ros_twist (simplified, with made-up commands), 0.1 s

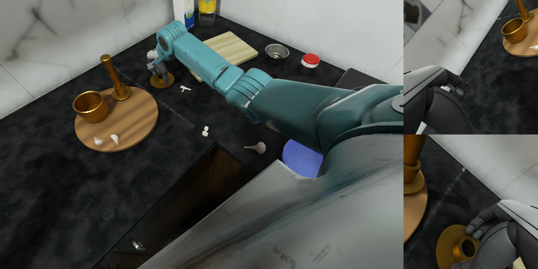R 681 -267 27, 0 -1 -100, 100 4 0, 52, tips 15 13 124, 22 80 126, 4 80 126. L 451 281 192, 0 0 -100, -98 20 0, 96, tips 15 12 123, 21 -106 124, 4 -106 125. Base. Head -37 57. Camera 123 -42 531, 43 -32 -84, -60 -80 0

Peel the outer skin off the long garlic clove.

right_twist: {linear: {x: -0.017, y: 0.015, z: 0.088}, angular: {x: 0.00, y: 0.00, z: 0.00}}
right_gripper: {position: 0.052}
right_thumb: {thumb_x: 0.000, thumb_y: 0.000, thumb_z: 0.000}
right_index: {index_x: 0.000, index_y: 0.000, index_z: 0.000}
right_middle: {middle_x: 0.000, middle_y: 0.000, middle_z: 0.000}
left_twist: {linear: {x: 0.000, y: 0.000, z: 0.000}, angular: {x: 0.00, y: 0.00, z: 0.00}}
left_gripper: {position: 0.096}
left_thumb: {thumb_x: 0.000, thumb_y: 0.000, thumb_z: 0.000}
left_index: {index_x: 0.000, index_y: 0.000, index_z: 0.000}
left_middle: {middle_x: 0.000, middle_y: 0.000, middle_z: 0.000}
cmd_vel: {linear: {x: 0.000, y: 0.000}, angular: {z: 0.00}}
head: {pan: 0.00, tilt: 0.00}
